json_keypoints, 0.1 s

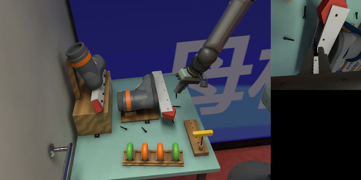R 530 -98 163, 46 -20 -86, 86 33 38, 9. Base. Camera 750 792 833, -2 -81 -58, -99 8 -7
{"arm": {"points": [474.6, -73.8, 266.9, 517.8, -102.4, 157.8, 542.4, -92.8, 168.8]}, "base": [0.0, 0.0, 0.000]}

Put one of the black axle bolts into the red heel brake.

{"arm": {"points": [490.2, -34.1, 266.6, 540.0, -83.3, 168.6, 556.6, -73.5, 174.2]}, "base": [0.2, 0.0, 0.000]}
